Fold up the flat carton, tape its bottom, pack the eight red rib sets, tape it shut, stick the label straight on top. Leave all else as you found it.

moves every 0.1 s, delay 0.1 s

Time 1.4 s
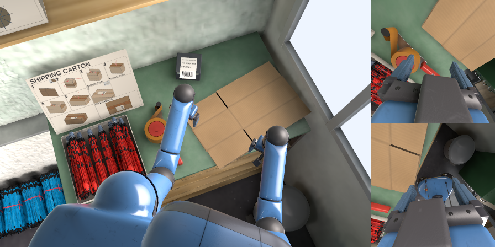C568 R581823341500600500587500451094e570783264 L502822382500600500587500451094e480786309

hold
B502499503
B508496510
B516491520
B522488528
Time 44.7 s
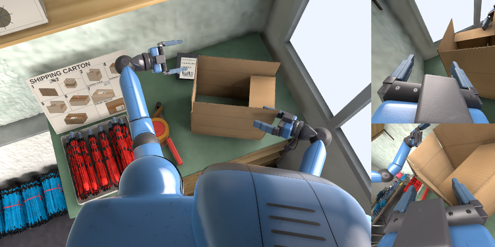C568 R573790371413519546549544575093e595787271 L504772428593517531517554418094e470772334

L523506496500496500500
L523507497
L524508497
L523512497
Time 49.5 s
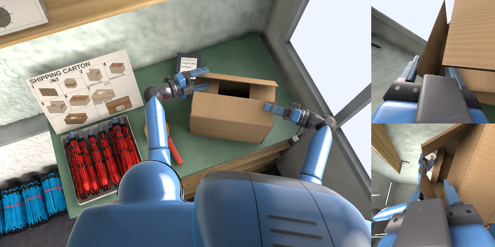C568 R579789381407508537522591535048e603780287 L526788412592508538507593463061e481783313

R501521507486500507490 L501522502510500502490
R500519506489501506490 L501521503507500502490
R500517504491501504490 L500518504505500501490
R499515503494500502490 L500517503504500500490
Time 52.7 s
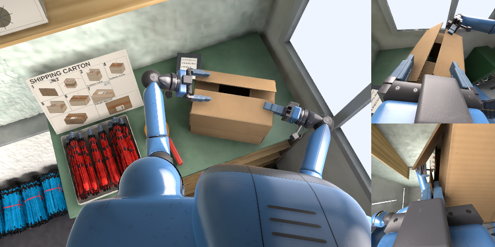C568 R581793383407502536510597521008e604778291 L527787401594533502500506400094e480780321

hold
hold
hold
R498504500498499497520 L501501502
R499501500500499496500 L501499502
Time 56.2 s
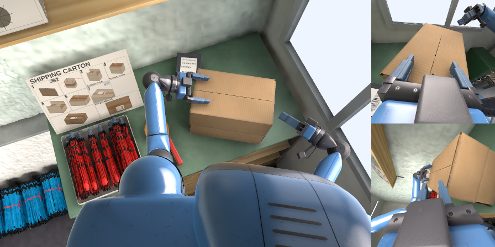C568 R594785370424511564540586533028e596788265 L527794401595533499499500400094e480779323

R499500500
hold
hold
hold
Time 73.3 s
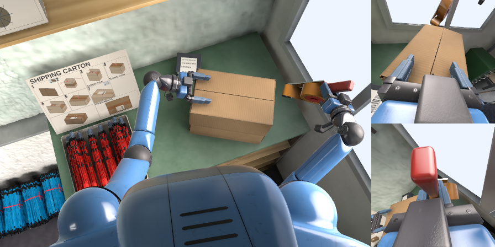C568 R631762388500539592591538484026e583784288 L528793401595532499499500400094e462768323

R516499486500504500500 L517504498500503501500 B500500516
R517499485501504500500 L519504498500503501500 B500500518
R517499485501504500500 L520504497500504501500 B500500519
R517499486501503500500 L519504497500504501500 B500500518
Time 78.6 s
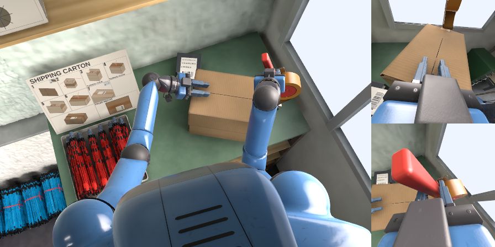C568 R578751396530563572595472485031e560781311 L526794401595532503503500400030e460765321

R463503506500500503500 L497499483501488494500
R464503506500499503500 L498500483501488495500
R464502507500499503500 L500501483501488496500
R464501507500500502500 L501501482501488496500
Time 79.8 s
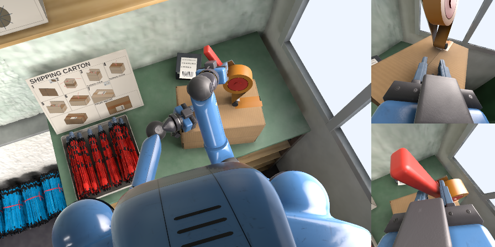C568 R533751403536562570592463485032e537775316 L526793382585518550551500414030e457787276

R467505507499499498500 L502500499501496500500
R467505507499500498500 L502501501501497500500
R468505506499500497500
R471505505499500496500 L502504501500498499500
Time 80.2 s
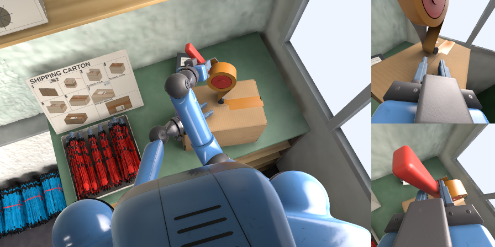C568 R520752406539561569590458486030e528771318 L526793381582518555555501417030e456788273

R474506505499500495500 L502507501
R475507506499500494500 L502510500
R477507506499499494500 L502512501
R486505505
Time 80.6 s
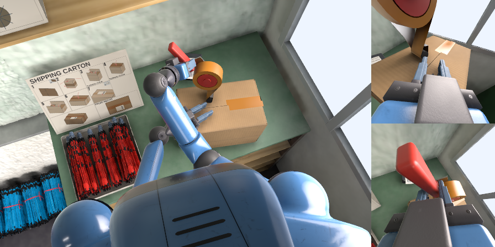C568 R506754408546557568584447487028e521766319 L526794381582517555556500417030e456788273

R497504503500500501500
R501503503 L503511501
hold
R500503503
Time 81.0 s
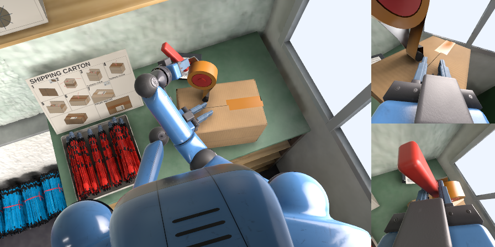C568 R502754408548555568582444487027e518765319 L526794381582516555556500417030e456788273

R491506505499500498500
R480508507498500494500
R476509507498500493500
R475508507499500493500
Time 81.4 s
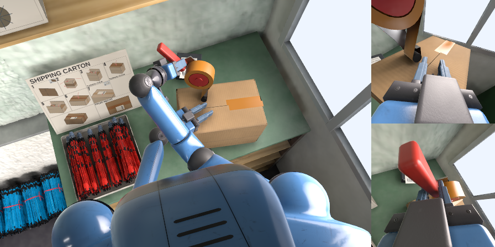C568 R497756410552553567578438488027e515762320 L526794381582516555556500417030e456788273

R476508507499500493500
R476508507498499493500
R477508507498499493500
R477509506499500493500
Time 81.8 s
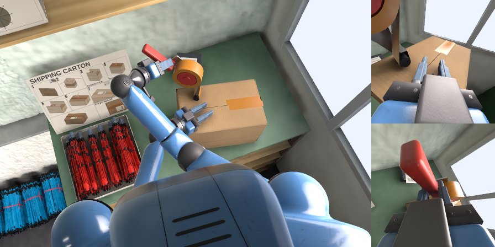C568 R486759412559547565569428490026e507755322 L526794381582516555556500417030e456788273

R482511505499500493500
R487514504499499494500
R493515503499499496500
R498515503499500498500
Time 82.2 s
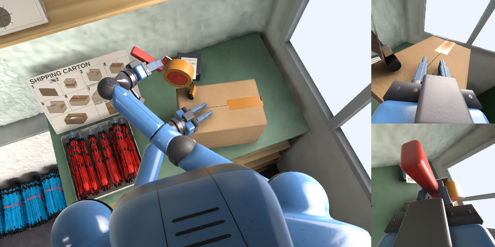C568 R477763413565540565558419491026e500745324 L526794381582516555556500417030e456788273

R506513502499500501500
R512511502
R512515502
R508521502
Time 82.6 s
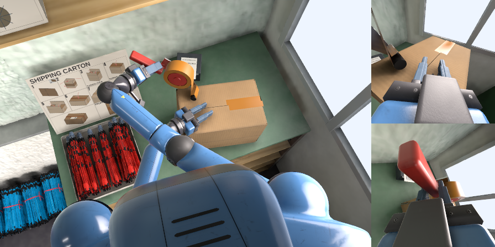C568 R478767413567537565554416493028e500745324 L526794381582516555556500417030e456788273

R504525502
R503524503500501506500
R508513502501501512500
R515501501503501519500
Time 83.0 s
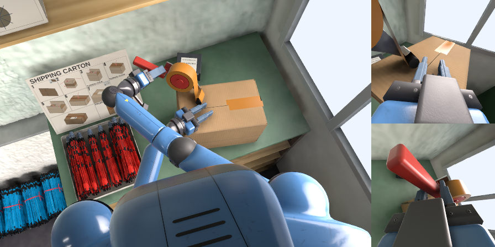C568 R480775413567537565553416493034e501747323 L526794381582516555556500417030e456788273

R519490500504500525500
R521483499504501528500
R520478498504501529500
R516475499504501528500
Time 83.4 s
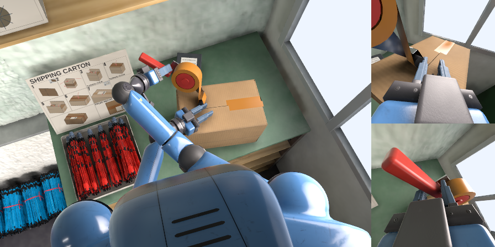C568 R486769412554550567574434490038e510759320 L527794381582516555555500417029e456788273

R511471501503502524500
R506467502503502518500
R504465502503501514500
R504466501502500513500
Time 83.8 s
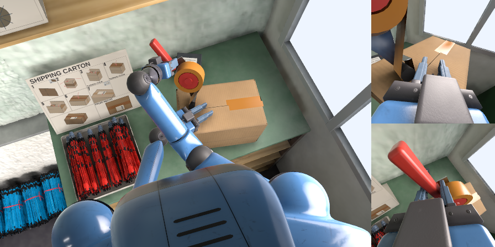C568 R490755411537561570591460486029e515761321 L526794381582516555556500417030e456788272

R504476502501500509500
R503490501
hold
hold
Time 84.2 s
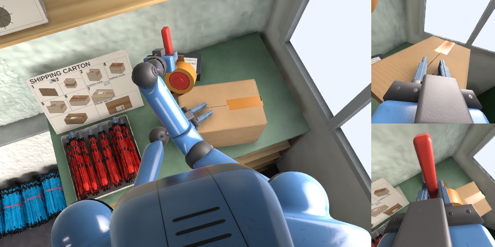C568 R491745411529564571595473486026e515759324 L526794381582516555556500417030e456788273

R501500502500500499500
hold
R501500501499500499500 L501501501500500500500
hold
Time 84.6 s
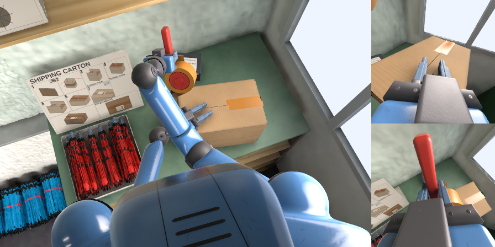C568 R491745411530564571595472485026e514759324 L526794381582516555556500417030e456788273

R502499501
hold
L501501500
hold
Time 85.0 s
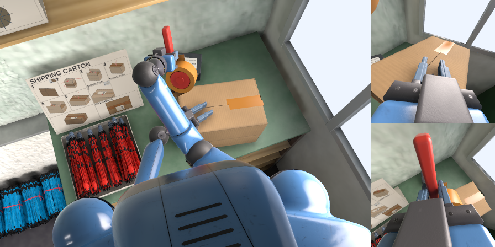C568 R491745412530564571595472486026e514759324 L526794382582516555556500417030e456788273

L500499499500500500500
hold
hold
L500500500
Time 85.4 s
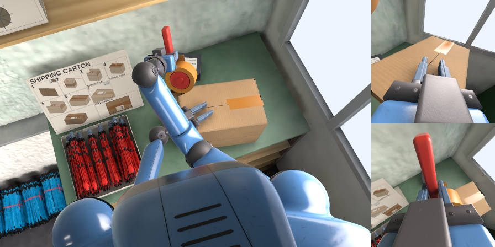C568 R491745412530564571595472486026e514759324 L526793382582516555555500417030e456788272

hold
R500497498 L500499500500500500540
R500489496 L500499500500500500540
R501481493 L500500499500500500540
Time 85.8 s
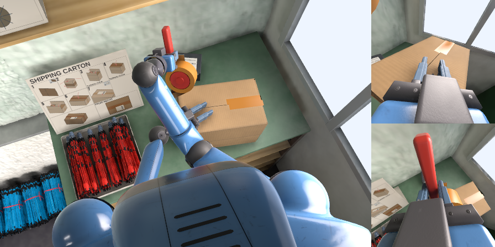C568 R491744411530564571595472486026e514759324 L526793382582516555556500417030e456788273

R502477492 L500500499500500500540
R503476492 L500500499501500500540
R503476492 L500500499501500500540
R503479493 L502501500500500500528
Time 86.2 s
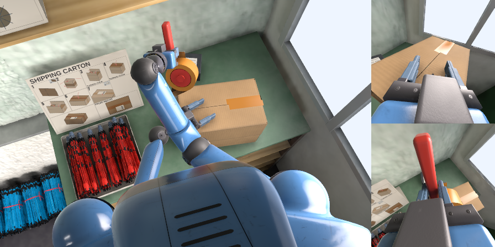C568 R492734408530564571595472486026e512755326 L526794382582516555556500417070e456788273

R502487496 L508506507499504501500
L514510513499509502500
L517511516499511502500
R501500502 L518511517499512502500
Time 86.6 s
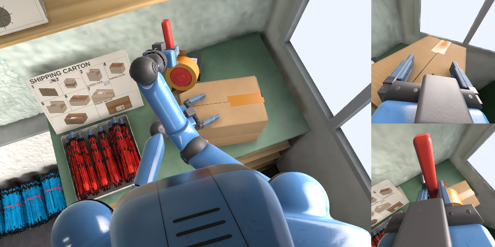C568 R492730406530564571595472486026e510753327 L529794384586516549550500413094e458787279

L519511518499513502500
L519511518499513502500
L519510518500513502500
L518510516500512502500
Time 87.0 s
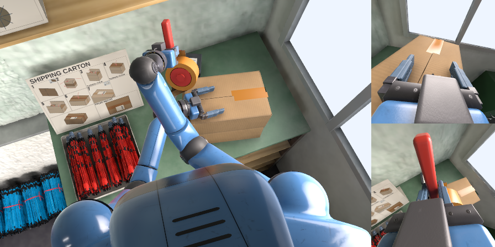C568 R492730406530564571595472486026e510753326 L537794392594516530530499405094e462781296

L511510509500507502500
L505510503
hold
R501500501
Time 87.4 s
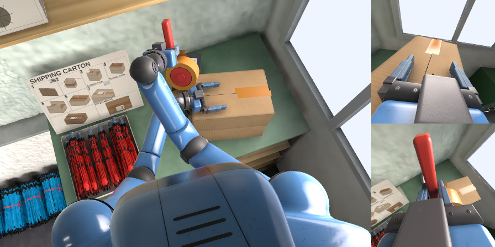C568 R492730406530564571595472486026e510753327 L541794396596516522522499402094e465775306

hold
hold
R502500503
R503501504
hold
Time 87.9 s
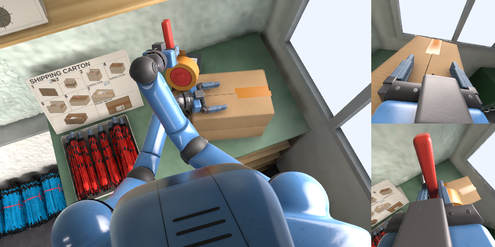C568 R492730406530564571595472486026e510753327 L541794395596516522522499402094e465775306

hold
hold
R516494497500500499500 L502504500500500502460
R532489493501499499500 L500498500500500502460
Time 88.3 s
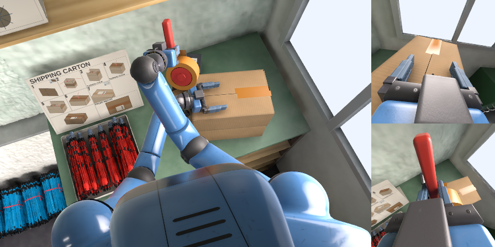C568 R493730406530564571595472486026e511753327 L540794395596516522522499402094e465775306

R539490493502499500500 L490494499500501502460
R537494494503499498500 L479491498
R526500497501496491500 L476489496500499499460
R514504501499492484500 L478489495501498498460
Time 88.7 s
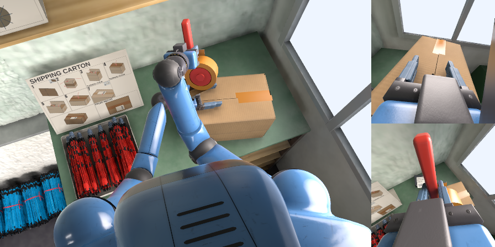C568 R510727404530560574594469487026e517758327 L535791395596518521522500402064e462776305

R506506504497490480500 L481489495501498498473
R505509506496490478500 L482491495
R507509506496490478500 L483492495500498499500
R508509505497490478500 L484494495500498499500
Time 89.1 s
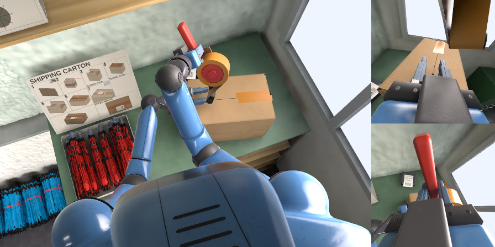C568 R513731406536554576581442503026e520763324 L526787393596516525525500403030e459779300

R508508503497490477500 L485494495500498499500
R506508501496491477500 L483494494501498499500
R505507500496492477500 L483495493501498499500
R504507499497491477500 L482497494500498499500
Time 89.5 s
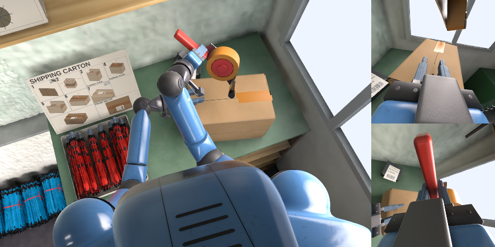C568 R516735408541545579555418518026e524767320 L518784391595514528528500404030e456781296

R504508498497491477500 L482497494500497500500
R504508498497492477500 L482498493500497500500
R503508496497492476500 L483499493500498500500
R502508495497492476500 L482500493500498500500
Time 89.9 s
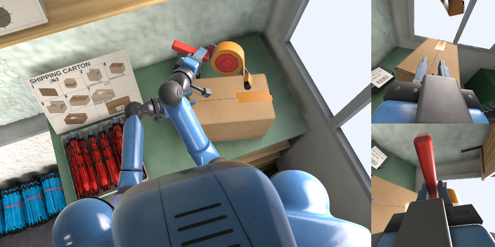C568 R518739408544534583520406528026e527773314 L510784389594514532532500405030e453783291

R501508495497492477500 L481500493500497500500
R499509494497491477500 L481501493500497500500
R497511492496491477500 L481502492500497500500
R495513491496491477500 L480503492500497500500
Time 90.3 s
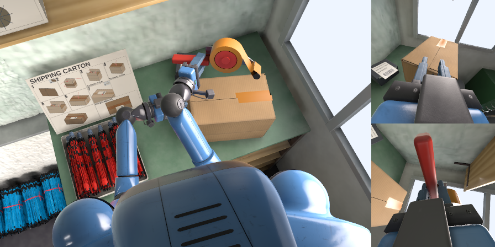C568 R518743405542523588482407533026e532778306 L502784386592514536536500407030e451785286

R492515490497490478500 L479504491500497500500
R490516489497489478500 L479503491500496500500
R488519488496488479500 L479504491500496500500
R487520488496488481500 L480504492500497500500
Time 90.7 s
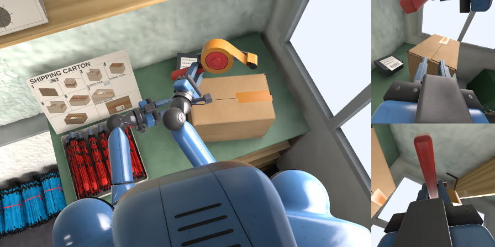C568 R514751401534516593447422533026e538783297 L492786382590515541542500409030e450787280

R492512492498493488500 L488503495500498500500
hold
L500500500
hold
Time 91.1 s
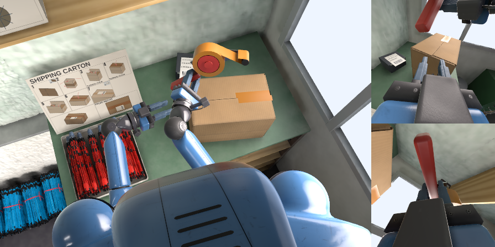C568 R511755399528515595434431530026e542786291 L488787381589515543544500410030e449787277

R500499500501500499500
L500499499
L500498498
L500498498
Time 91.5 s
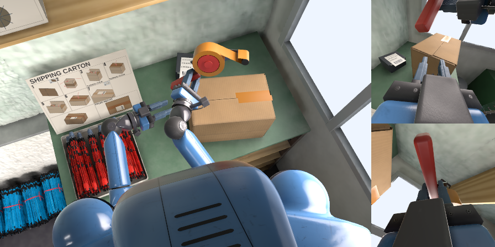C568 R511756399528514595434431530026e542786292 L488787381589515543544500410030e449787277

L500499498
hold
hold
R492511493498493491500 L491502496500498500500
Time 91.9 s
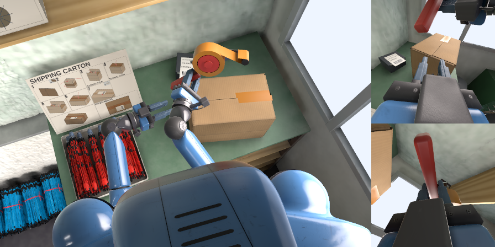C568 R511756399528515595434431530026e542786292 L488786380589515543544500410030e449787276

R484525486496487483500 L481504492500496501500
R480533483495485481500 L478504489500496501500
R479537482493484482500 L479504489500496500500
R480541481492483484500 L479505491500496500500
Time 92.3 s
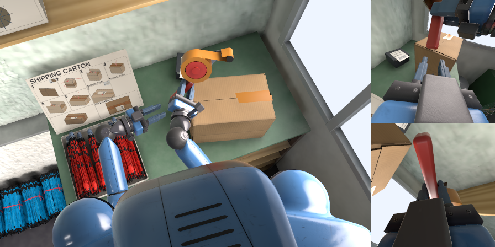C568 R504767393513517598415451520026e548788285 L480788377586515548548500413030e449788273

R480545480492482485500 L480505492500496501500
R480548479492482485500 L481505492500496501500
R483545478495484486500 L482504492500496500500
R484551474493483486500 L482503491500497500500
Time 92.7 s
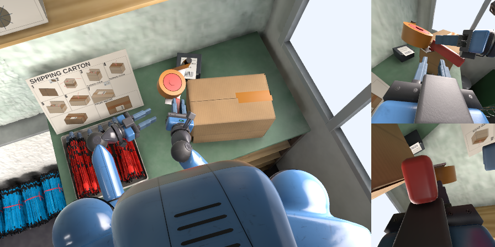C568 R495789384491531595403475499022e556789276 L471791373583516553554500416030e449789268

R487551473492483487500 L483502491500497501500
R490547474493484489500 L485502493499497501500
R493542476494486491500 L487502495499497500500
R496539477495488492500 L489502495500498500500
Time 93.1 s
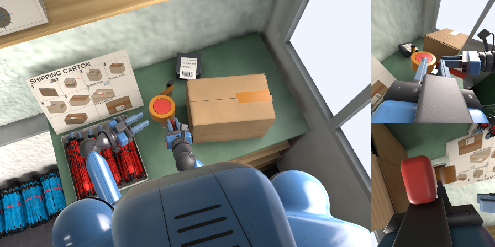C568 R489811373475546585403492476022e562789270 L463792370580517557558500419030e450789265

R497538478495488493500 L490501495500498500500
R497535480494489493500 L490501496500498500500
R498531483493491493500 L491501496500498500500
R498524491491494494500
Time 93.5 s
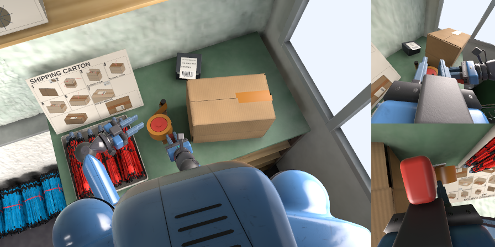C568 R487828363467559574409500459022e566789267 L459793368578517560561500420030e450789263

R498518500488498494500
R499518503485500493500 L500500500
R498517503484501493500
R499520502479501490500
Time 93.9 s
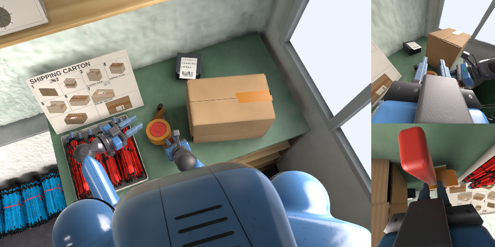C568 R486837363471574560410501456022e561789271 L458793368578517560561500421030e450789263

R500522501476501488500
R500518499479500490500
R501515497483500492500
R503519495484500492500
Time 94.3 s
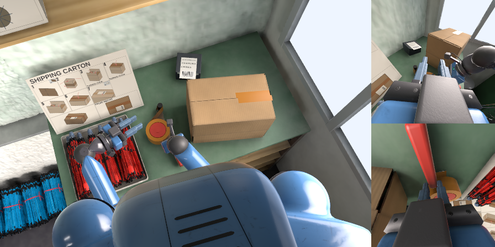C568 R486843364483592535410501456022e550788283 L458792368578517560561500421030e450789263

R504522494485500492500
R504519495490501494500
hold
R503514496496500498500
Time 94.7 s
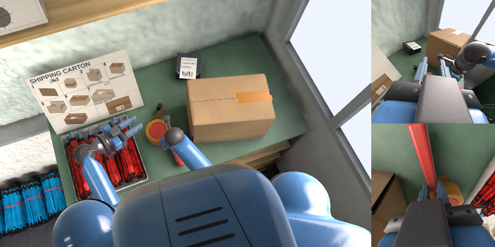C568 R486846363489597522410500456022e545786290 L458793368578517560561500421030e450789263

R503513496497500498500
hold
hold
L499500502
L499501503
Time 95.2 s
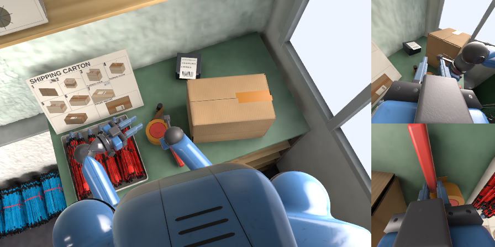C568 R486846363490597521410500456022e544786291 L458793368578517560561500421030e450789263

R503511497
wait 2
R503511497498500499528
R503510497
R503508497
